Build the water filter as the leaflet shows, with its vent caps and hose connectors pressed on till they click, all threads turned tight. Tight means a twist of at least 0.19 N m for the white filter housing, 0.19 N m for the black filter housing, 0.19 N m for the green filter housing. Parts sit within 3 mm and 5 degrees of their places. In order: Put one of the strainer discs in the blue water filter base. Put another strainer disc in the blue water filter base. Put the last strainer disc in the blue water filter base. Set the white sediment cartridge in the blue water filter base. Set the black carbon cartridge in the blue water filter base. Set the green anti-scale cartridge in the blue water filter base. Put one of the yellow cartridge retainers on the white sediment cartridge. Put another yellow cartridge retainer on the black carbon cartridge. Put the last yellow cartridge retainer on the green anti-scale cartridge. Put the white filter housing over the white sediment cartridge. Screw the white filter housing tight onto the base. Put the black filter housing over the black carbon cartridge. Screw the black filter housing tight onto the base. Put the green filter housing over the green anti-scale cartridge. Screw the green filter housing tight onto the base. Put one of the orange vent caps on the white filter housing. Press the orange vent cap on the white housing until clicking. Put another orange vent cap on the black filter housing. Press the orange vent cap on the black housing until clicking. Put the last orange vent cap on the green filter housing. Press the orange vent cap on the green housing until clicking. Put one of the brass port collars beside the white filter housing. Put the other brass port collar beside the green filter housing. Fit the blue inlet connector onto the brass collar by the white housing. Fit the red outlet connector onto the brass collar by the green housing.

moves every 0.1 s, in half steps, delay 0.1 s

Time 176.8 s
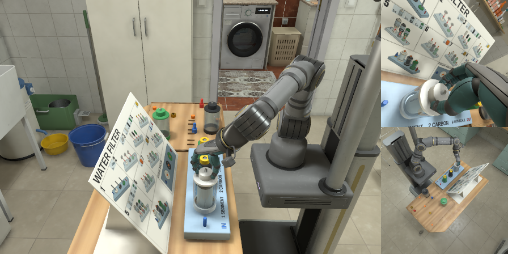C533 R511630393501600500425501566031t512517605i520561605m505561605e581581439

R501500503500508500500t501499500i500502500m500501500
R499500502500448500500t501499500i500502500m500502500
R499498502500400500500t501497500i500503500m500503500
R499498502500372500500
R501498503500356500500m500501500
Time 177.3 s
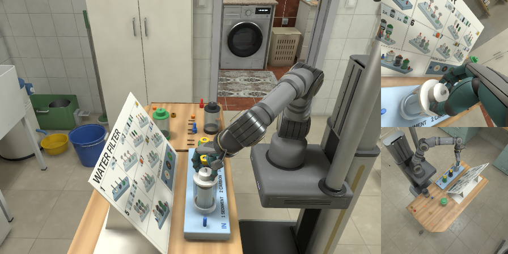C533 R510630394500600500430500571037t513515605i520564605m505564605e580582438

R501500503500352500500
R502500501500350500500
R502498501497354501500
R499498502497360501500
R497496503497366501500
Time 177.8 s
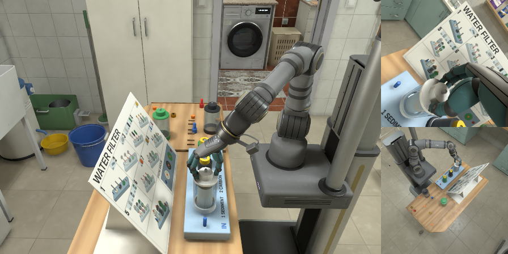C533 R511631393501600501401501484040t513513605i520566605m505565605e587575459

R497496503497370501500
R495496502497368501500m501500500
R496496500497362501500
R496496498495356502500
R497494497495350502500e428530417
